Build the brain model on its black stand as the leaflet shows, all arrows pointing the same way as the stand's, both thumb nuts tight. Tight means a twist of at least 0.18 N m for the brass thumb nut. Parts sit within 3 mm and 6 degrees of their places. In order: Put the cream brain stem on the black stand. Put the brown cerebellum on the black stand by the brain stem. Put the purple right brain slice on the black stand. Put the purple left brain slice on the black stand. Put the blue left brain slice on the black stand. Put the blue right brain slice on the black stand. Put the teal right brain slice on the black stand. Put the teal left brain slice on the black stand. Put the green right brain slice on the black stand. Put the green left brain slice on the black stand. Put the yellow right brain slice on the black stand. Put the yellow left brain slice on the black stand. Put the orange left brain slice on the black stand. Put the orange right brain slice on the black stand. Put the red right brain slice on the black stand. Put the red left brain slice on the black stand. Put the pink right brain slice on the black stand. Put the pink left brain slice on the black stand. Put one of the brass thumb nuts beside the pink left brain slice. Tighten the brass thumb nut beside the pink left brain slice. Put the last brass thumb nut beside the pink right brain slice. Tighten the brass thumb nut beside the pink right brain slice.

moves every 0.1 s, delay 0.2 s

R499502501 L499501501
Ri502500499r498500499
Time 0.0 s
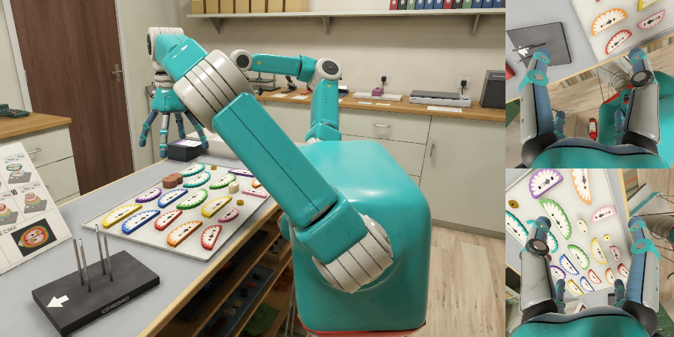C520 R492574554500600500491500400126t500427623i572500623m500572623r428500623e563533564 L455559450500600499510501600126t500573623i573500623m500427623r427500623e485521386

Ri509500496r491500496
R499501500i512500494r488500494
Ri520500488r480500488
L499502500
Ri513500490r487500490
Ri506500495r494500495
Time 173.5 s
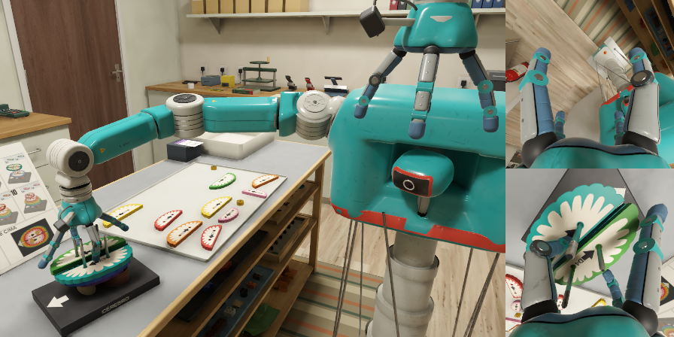C520 R410611422500600500424500565066t500461623i590500614m500539623r404500609e458549475 L550524359500600500411500546126t500573623i573500623m500427623r427500623e613502359

R498458501
R499464502
R499475502
R499487501
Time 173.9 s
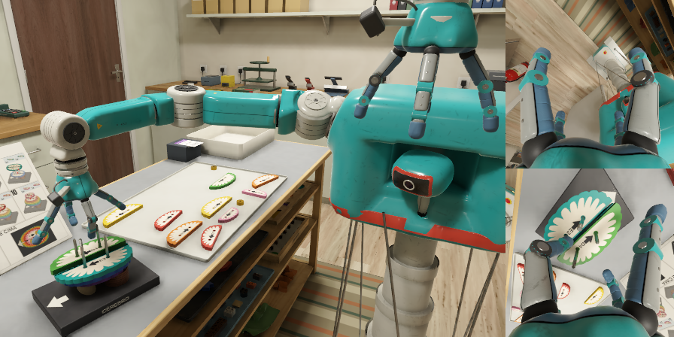C520 R410596422500600500424500565066t500461623i590500614m500539623r404500608e458543476 L551524359500600500411500546126t500573623i573500623m500427623r427500623e613502359

hold
hold
hold
hold
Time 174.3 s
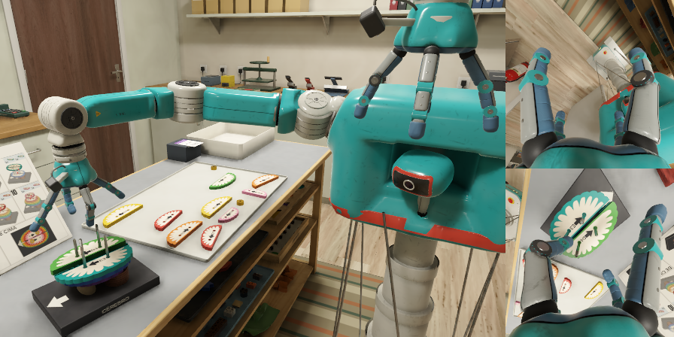C520 R410591422500600500424500565066t500461623i590500614m500539623r404500608e458540476 L550524359500600500411500546126t500573623i573500623m500427623r427500623e613502359

Re499505501
Re499512501 Le508499494
Re499513499
Re500513499 Le508499494
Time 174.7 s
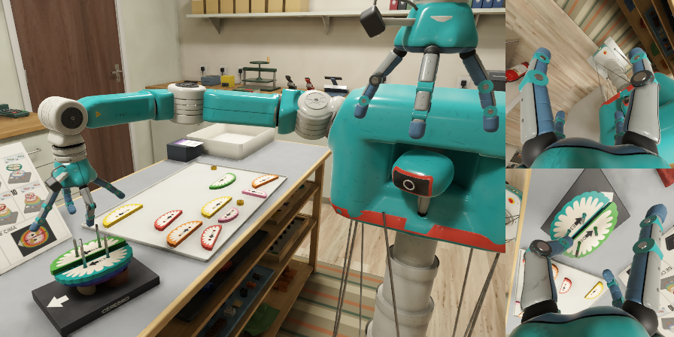C520 R410591422500600500424500565066t500461623i590500614m500539623r404500608e458541476 L551524359500600500411500546126t500573623i573500623m500427623r427500623e613502359

R499500500e500518498
Re500517497
Re501513498 L498499501
Re501514496
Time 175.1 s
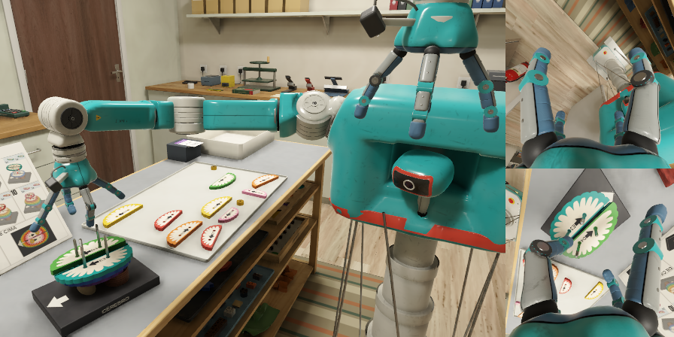C520 R410591422500600500425500566066t500461623i590500614m500539623r404500608e458548475 L551524359500600500411500546126t500573623i573500623m500427623r427500623e614501359

R500501500e501516494
Re502517494
Re502515493
R499500501500499499500
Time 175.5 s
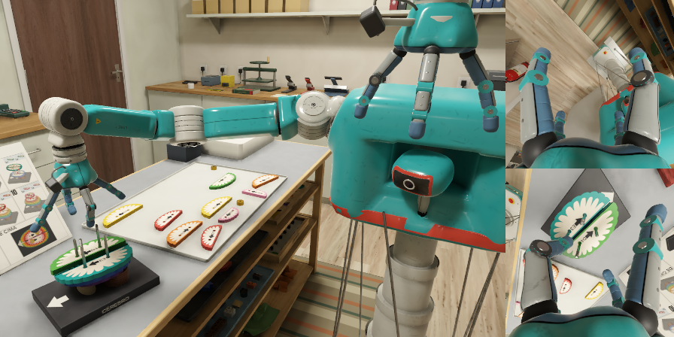C520 R410591422500600500425500566066t500461623i590500614m500539623r404500608e458555473 L550524359500600500411500546126t500573623i573500623m500427623r427500623e614501359

hold
hold
R502499511t500499500m500501500
R506497523500502501500e499496533
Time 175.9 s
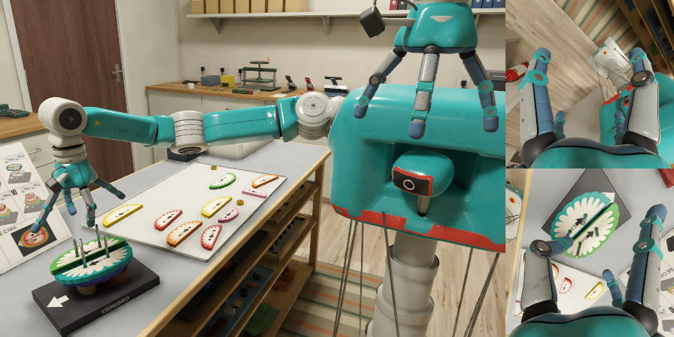C520 R410591422501600500424501565066t500461623i590500614m500539623r404500608e459559471 L550524359500600500411500546126t500573623i573500623m500427623r427500623e614501359

R512497538500508501500e500486553
R516499547500513500500e505475564
R517501545500515499500e510470560
R515502538500515499500e511475546
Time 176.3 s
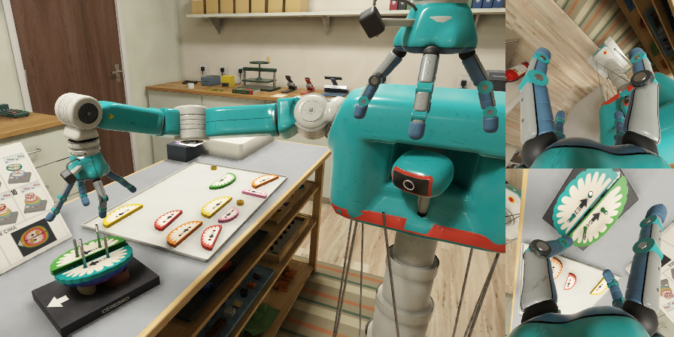C520 R414590434499600500429500571067t500460623i590500614m500540623r404500608e459557484 L550524359500600500411500546126t500573623i573500623m500427623r427500623e614501359

R513503533500515499500e512484537
R512504534500516499500e514494536
R513506536500518499500e514505535
R513506537500519500500e515513533
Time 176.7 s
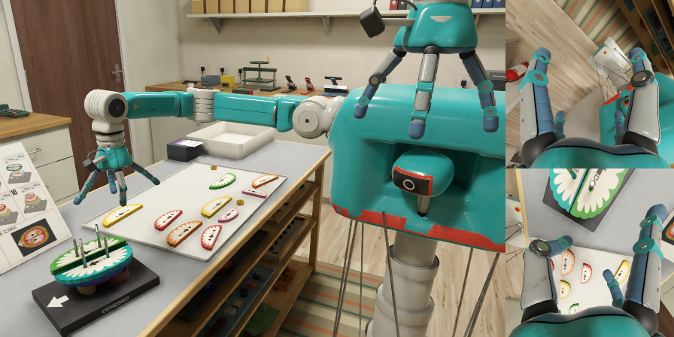C520 R422591450500600500448500585067t500460623i590500614m500540623r404500608e465547505 L550524359500600500411500546126t500573623i573500623m500427623r427500623e614501359

R514507541500522500500
R517510550501528499500
R519512557501534499500e532521543
R521513560500537500500e537521542
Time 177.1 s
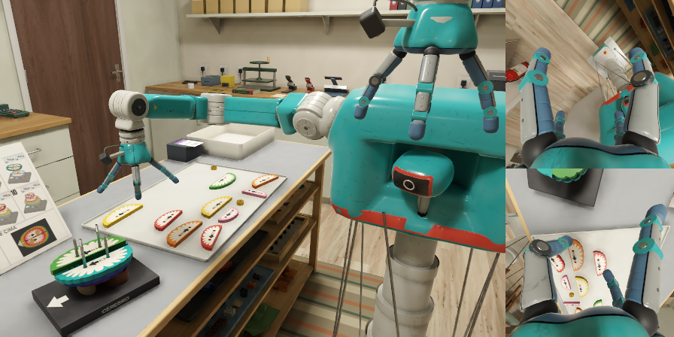C520 R429594467500600499477501597067t500460623i590500614m500540623r404500608e472553520 L550524359500600500411500546126t500573623i573500623m500427623r427500623e614501359

R521513559500538500500e540519539
R521515558501538499500e543520535
R520516558501539499500
R520515559501539500500
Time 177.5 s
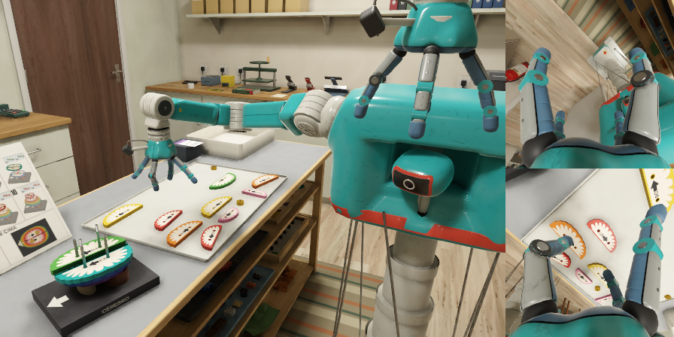C520 R440599492500600499532501595067t500460623i590500614m500540623r404500608e489563537 L551524359500600500411500546126t500573623i573500623m500427623r427500623e614501359

R521515559501539500500
R521515558500539500500
R520515558500538500500
R520515559500536499500
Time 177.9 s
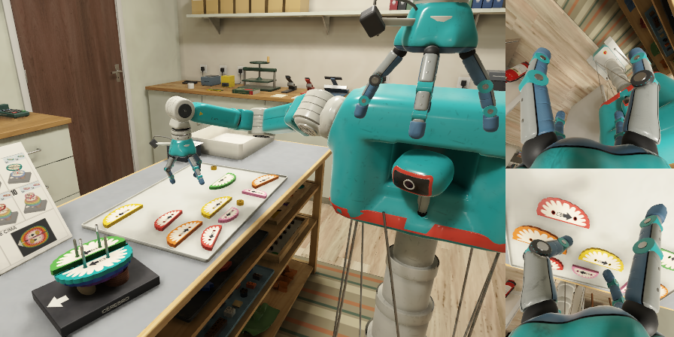C520 R450606517500600500580500560067t500460623i590500614m500540623r404500608e508570548 L551524359500600500411500546126t500573623i573500623m500427623r427500623e614501359

R521515559500535499500e542509508
R521515558501533500500e539509505
R521515558501531500500
R521515558501529500500
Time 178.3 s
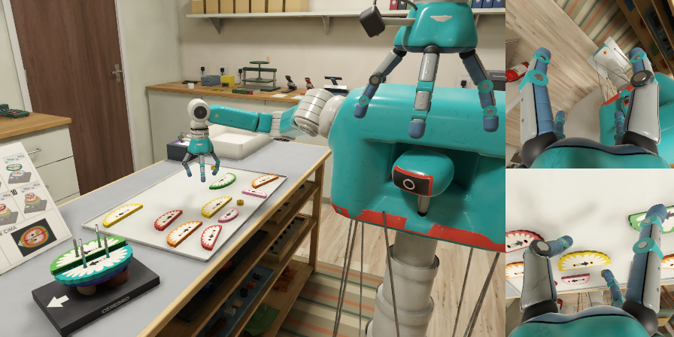C520 R461612541500600499600500510067t500460623i590500614m500540623r404500608e526574552 L551524359500600500411500546126t500573623i573500623m500427623r427500623e614501359

R520514556500525500500
R518513552500521500500
R515511543501516500500e516500501
R510508531501510500500e512502500
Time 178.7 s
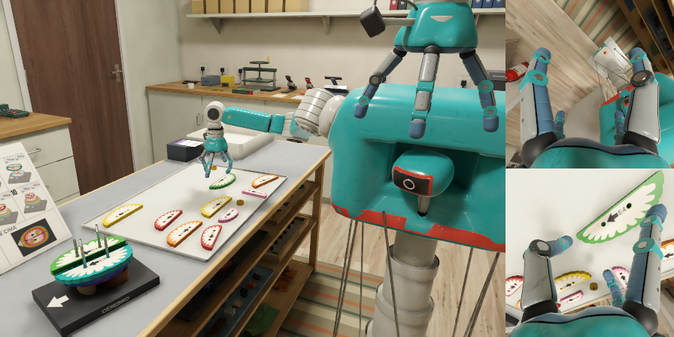C520 R471618565500600499595499469067t500460623i590500614m500540623r404500608e538575553 L551524359500600500411500546126t500573623i573500623m500427623r427500623e614501359

R505506518500505500500
R502503508
hold
hold
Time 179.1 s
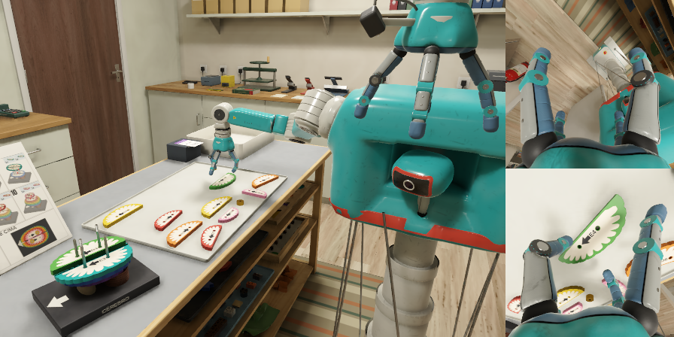C520 R476621576500600499590499456067t500460623i590500614m500540623r404500608e541576553 L551524359500600500411500546126t500573623i573500623m500427623r427500623e614501359

hold
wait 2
R499510502500499500500
R500519503500497500500
R500524504
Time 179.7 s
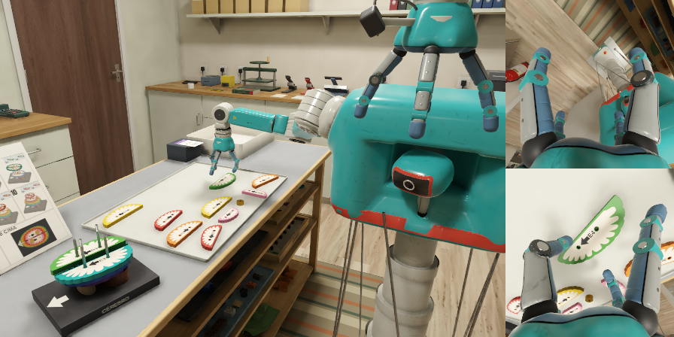C520 R476621576500600500590499457067t500460623i590500614m500540623r404500608e541576553 L551524359500600500411500546126t500573623i573500623m500427623r427500623e614501359

R500524503500498500500
R499521502
R499516501
R499509501
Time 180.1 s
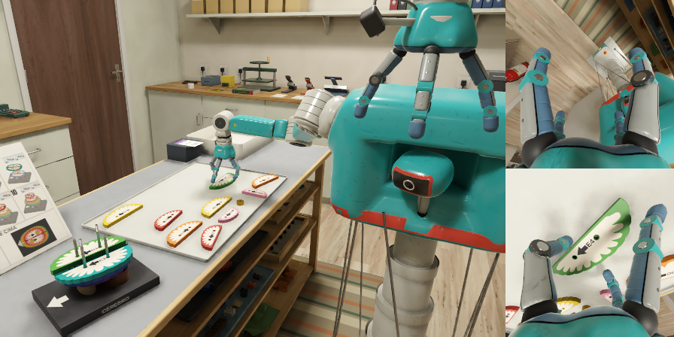C520 R476630577500600500592500460067t500460623i590500614m500540623r404500608e541579552 L551524359500600500411500546126t500573623i573500623m500427623r427500623e614501359

R499504501
Rt500505500i506500494m500496500
R499502501m500495500
Rt500505500
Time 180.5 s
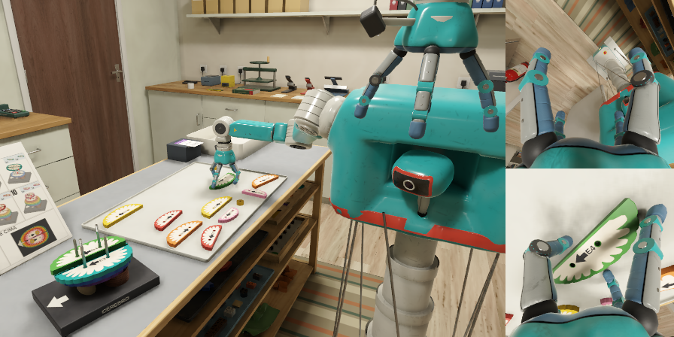C520 R476634577500600500592500460067t500460623i590500614m500540623r404500608e541580551 L551524359500600500411500546126t500573623i573500623m500427623r427500623e614501359

Rt500506500m500495500
Rt500506500m500495500
Rm500495500
Rm500495500
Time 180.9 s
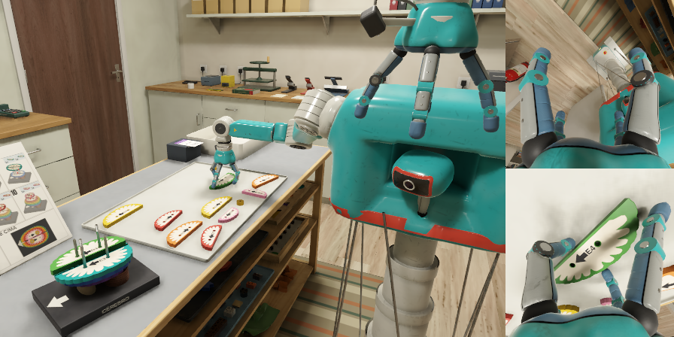C520 R476634577500600500592500460059t500465624i592500612m500537623r404500608e541580551 L551524359500600500411500546126t500573623i573500623m500427623r427500623e614501359

Rt500514495i503500497m500481494r502500502
Rt500526488i501500500m500465483r504500503
Rt500531484i498500502m500459477r505500504
Rt500526487i496500503m500463481r505500504
Rt500525488i495500504m500464482r505500504
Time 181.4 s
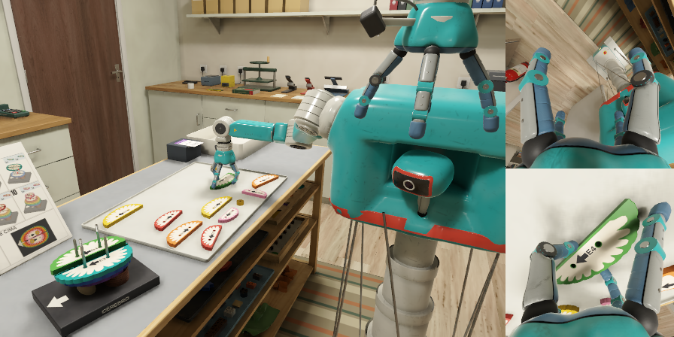C520 R476634577500600500592500460050t500470623i592500612m500533623r405500610e541580551 L551524359500600500411500546126t500573623i573500623m500427623r427500623e614501359

Rt500524489i495500504m500466483r505500504
Ri495500503m500466484r506500504
Rt500523490i497500502r506500504
R499500501t500527487m500461480r506500504
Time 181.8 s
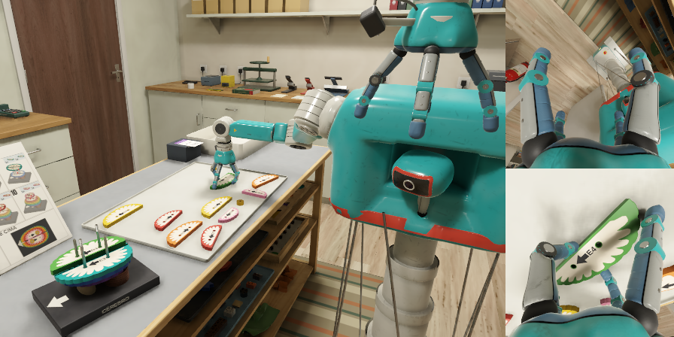C520 R476634577500600500592500460049t500470622i588500615m500533623r411500614e541580551 L551524359500600500411500546126t500573623i573500623m500427623r427500623e614501359

R499490501t500533481i497500502m500454470r506500503
R497478499t500534480m500453468r506500503e507492503
R488469488i498500501r505500503e500490504
R477467476500501500500r506500503e490490504
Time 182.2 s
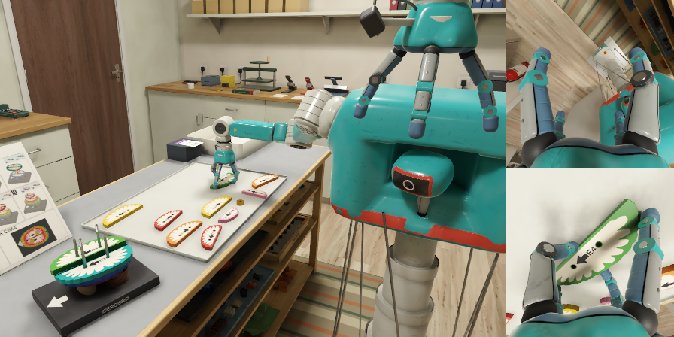C520 R476633577500600499592499460049t500471622i585500618m500533623r418500619e541580551 L550524359500600500411500546126t500573623i573500623m500427623r427500623e614501359

R467474464500502500500e481495501
R461483456500503500500i497500502r504500502e473500497
R460487452500503500500e468502494
R460488451500503500500e466503491
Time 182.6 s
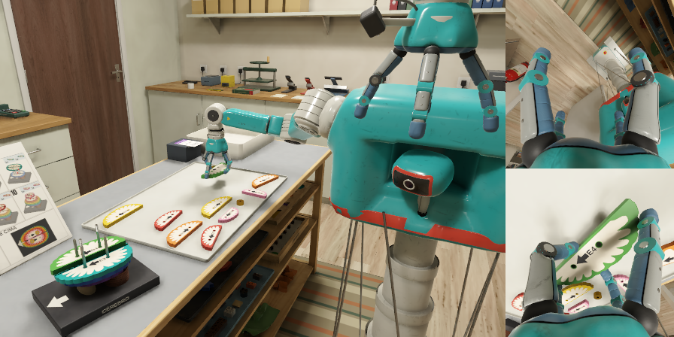C520 R467620568500600500591500459049t500471622i584500618m500532622r420500620e535577552 L551524359500600500411500546126t500573623i573500623m500427623r427500623e614501359

R461488450500503500500e464501489
R463488449499503500500i499500501r505500502e465489492
R465488448499504500500e466482493
R467488447500504500500e464480490
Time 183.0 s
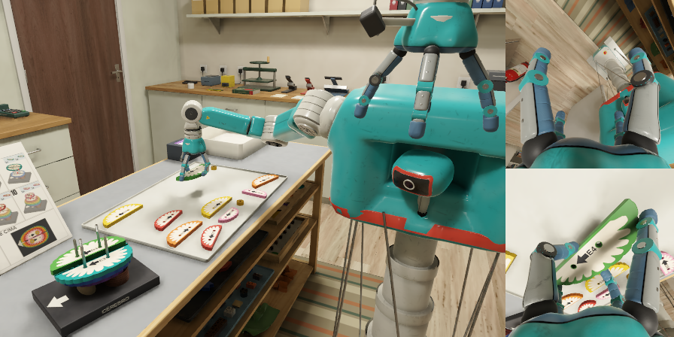C520 R450614547500600500589500455049t500471622i584500618m500532622r420500620e518577549 L551524359500600500411500546126t500573623i573500623m500427623r427500623e614501359

R470487445500504500500i501500500e465481487
R473487443499504500500e466478485
R477487442499504500500e468474484
R480487441499504500500e469478480
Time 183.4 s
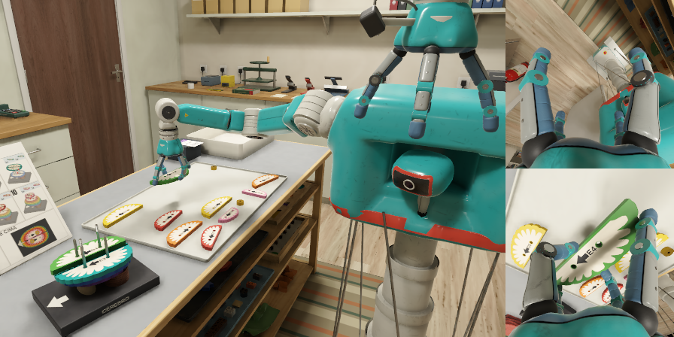C520 R435608524500600500586500449049t500471622i584500618m500532622r420500619e501569544 L550524359500600500411500546126t500573623i573500623m500427623r427500623e614501359

R483487440500505500500e469482475
R486486440500505500500e471476474
R490486439499504501500e472472472
R494487439499504500500e475475469
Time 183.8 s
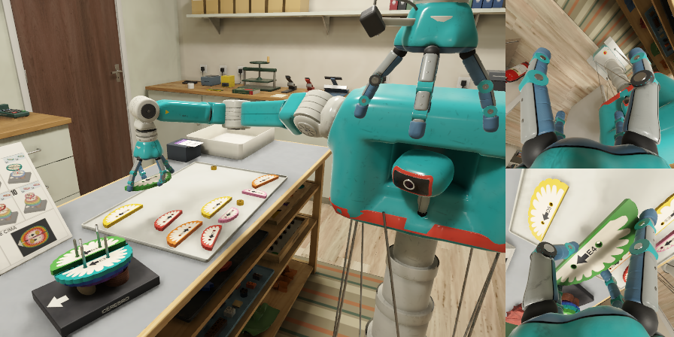C520 R426602499500600500583500444049t500471622i584500618m500532622r420500619e485560535 L551524359500600500411500546126t500573623i573500623m500427623r427500623e614501359

R497488439499504500500e476483467
R499489441499503500500e478484464
R501492448499503500500e483482468
R503495456499503500500e488481473
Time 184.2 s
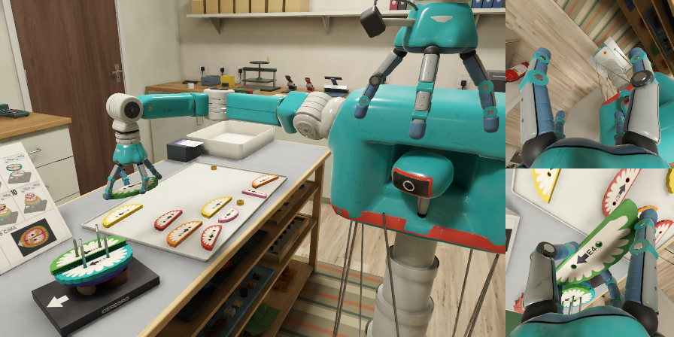C520 R422597472500600500579500439048t500471622i584500618m500532622r420500619e473550521 L551524359500600500411500546126t500573623i573500623m500427623r427500623e614501359

R503496460499502500500e489485473
R503497462500502500500e490492473
R504497462499502500500
R505498461499502500500
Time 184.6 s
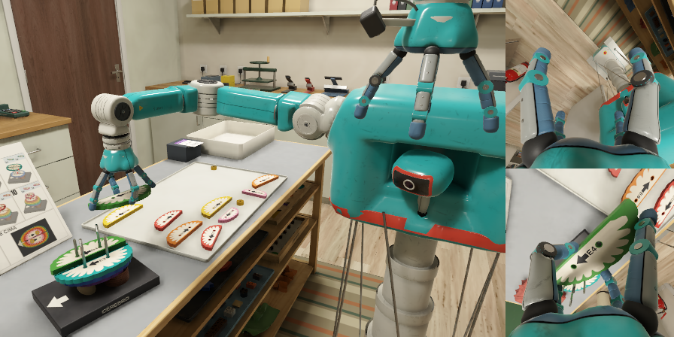C520 R423594451501600500577500436049t500471622i584500618m500532622r420500619e466543508 L551524359500600500411500546126t500573623i573500623m500427623r427500623e614501359

R506499457499502500500
R508499453499502500500
R508499459500502500500
R506499472
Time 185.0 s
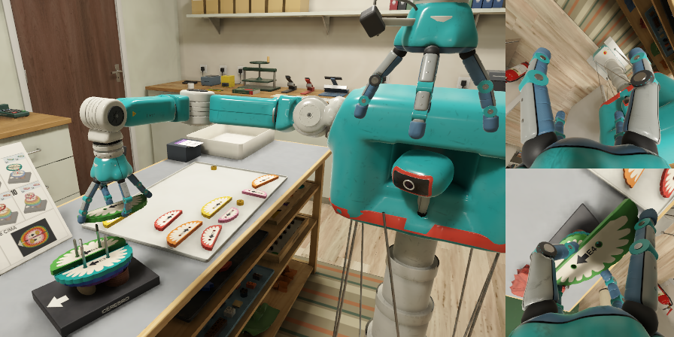C520 R425593433500600500575500434048t500471622i584500618m500532622r420500619e461549495 L550524359500600500411500546126t500573623i573500623m500427623r427500623e614501359

R503500486
R501500496
hold
hold
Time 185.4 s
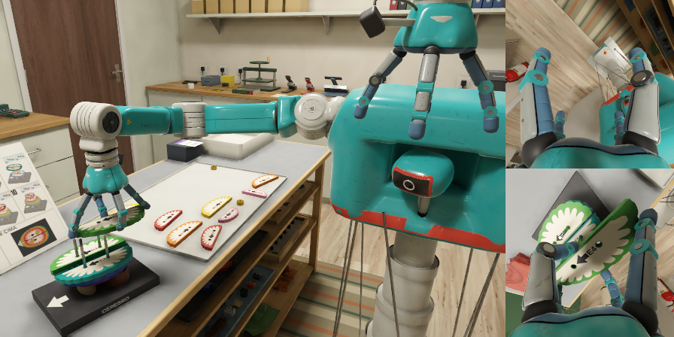C520 R427592419500600500574500432048t500471622i584500618m500532622r420500619e459554483 L550524359500600500411500546126t500573623i573500623m500427623r427500623e614501359

hold
hold
hold
R499500502
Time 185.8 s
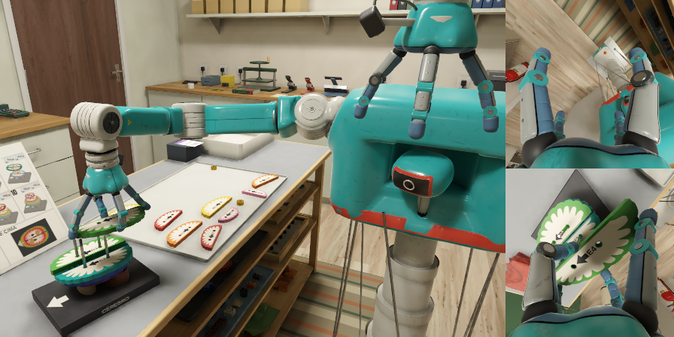C520 R427592419500600500574500432048t500471622i584500618m500532622r420500619e459554483 L550524359500600500411500546126t500573623i573500623m500427623r427500623e614501359

hold
hold
B501500500
B507500500
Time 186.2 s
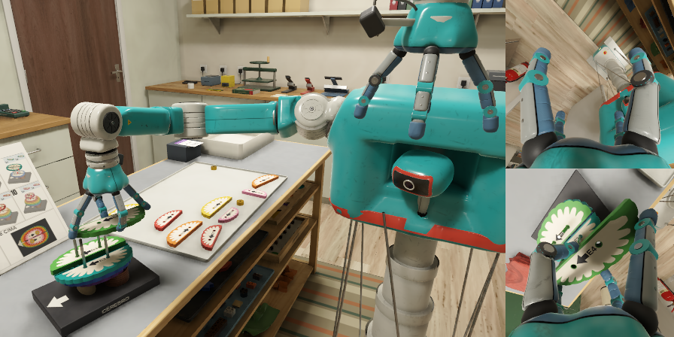C520 R427592419500600500574500432048t500471622i584500618m500532622r420500619e459554484 L550524359500600500411500546126t500573623i573500623m500427623r427500623e614501359

B517500500
B525500502
B523500506
B512500508
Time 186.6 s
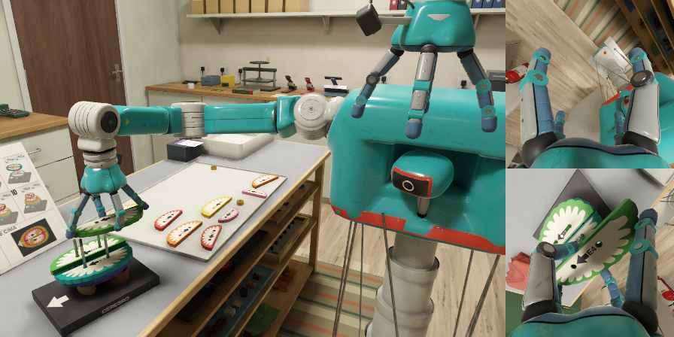C520 R426592418500600500573500432048t500471622i584500618m500532622r420500619e458554482 L548524357500600499412500547126t500573623i573500623m500427623r427500623e611501355

hold
hold
hold
hold
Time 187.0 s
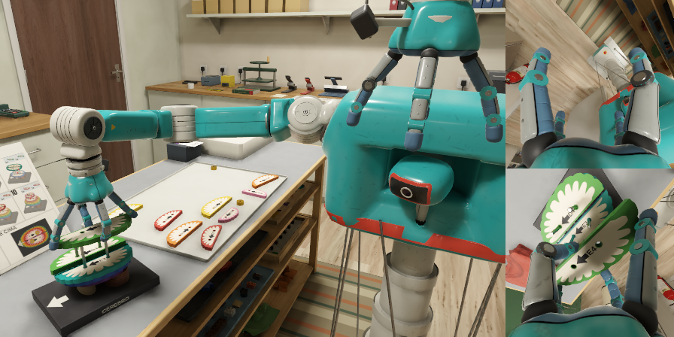C520 R423592410500600500574500433048t500471622i584500618m500532622r420500619e454554475 L546524351500600500411500546126t500573623i573500623m500427623r427500623e609501350

hold
hold
hold
hold
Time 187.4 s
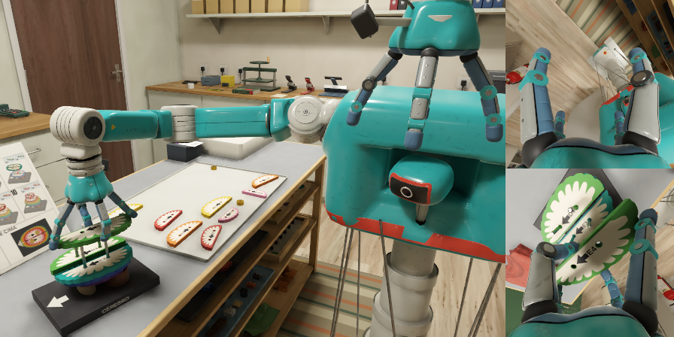C520 R423592410500600500574500433048t500471622i584500618m500532622r420500619e454554475 L546524350500600500411500546126t500573623i573500623m500427623r427500623e609501350

hold
B500500500
hold
Rm500453467
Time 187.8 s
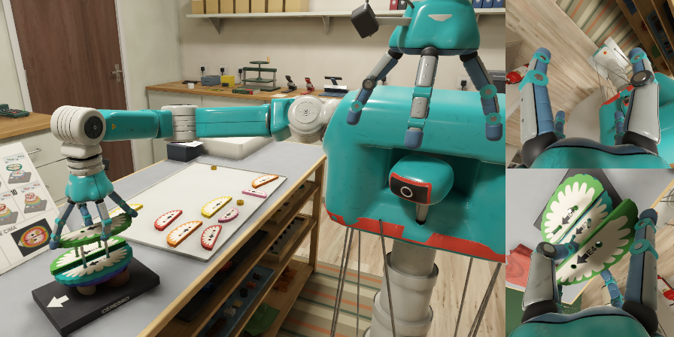C520 R423592410500600500574500433048t500471622i584500618m500532622r420500619e454554475 L546524350500600500411500546126t500573623i573500623m500427623r427500623e609501350

hold
hold
hold
hold
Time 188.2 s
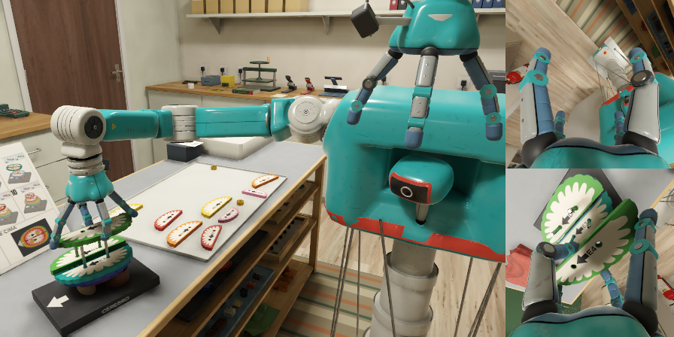C520 R423592410500600500574500433048t500471622i584500618m500532622r420500619e454554475 L546524351500600500411500546126t500573623i573500623m500427623r427500623e609501350

hold
R500500502
hold
hold
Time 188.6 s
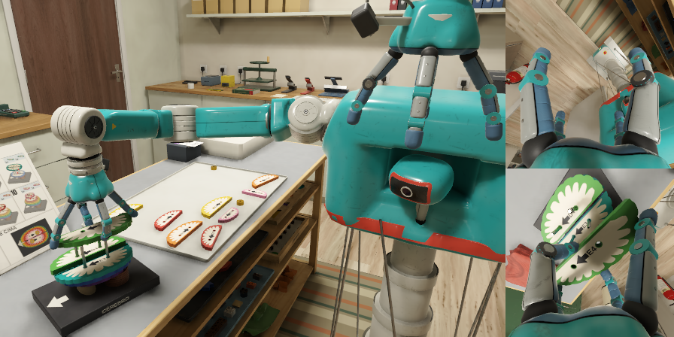C520 R423592410500600500574500433048t500471622i584500618m500532622r420500619e454554475 L546524351500600500411500546126t500573623i573500623m500427623r427500623e609501350

hold
R493501505500501500500
R487503509
R489506508500501500500
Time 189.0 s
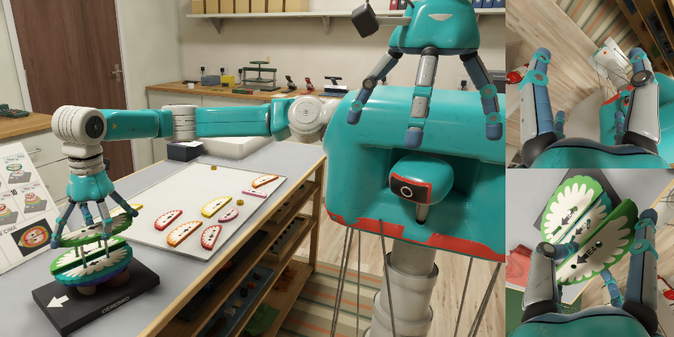C520 R423592411500600500574500432048t500471622i584500618m500532622r420500619e454554475 L546524351500600500411500546126t500573623i573500623m500427623r427500623e609501350

R495509504
R498509502
R499509501
R499509501
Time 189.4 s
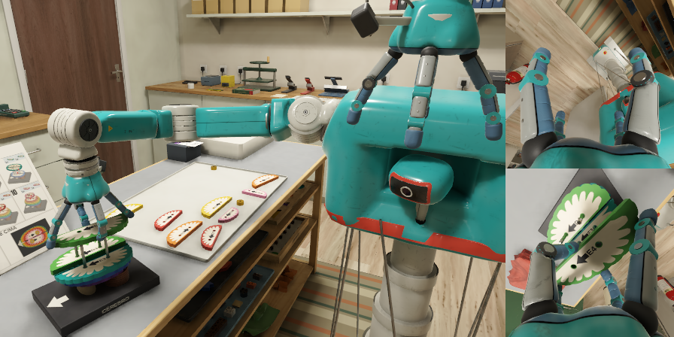C520 R419595413500600500573500431048t500471622i584500618m500532622r420500619e454554476 L546524351500600500411500546126t500573623i573500623m500427623r427500623e609501350

R499509501
R499508501
R499507501
R499504501
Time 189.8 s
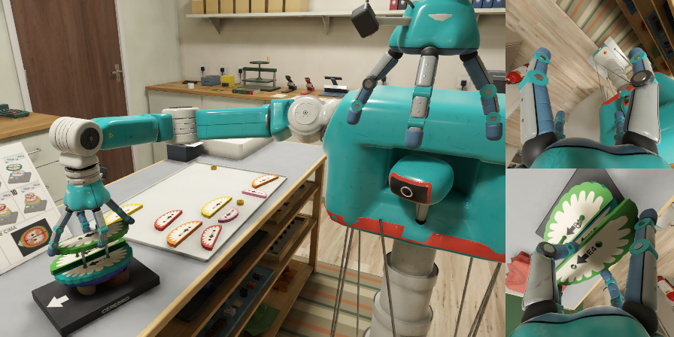C520 R419599413500600500573500431048t500471622i584500618m500532622r420500619e454556476 L546524351500600500411500546126t500573623i573500623m500427623r427500623e609501350

R499502501
hold
hold
R499509501
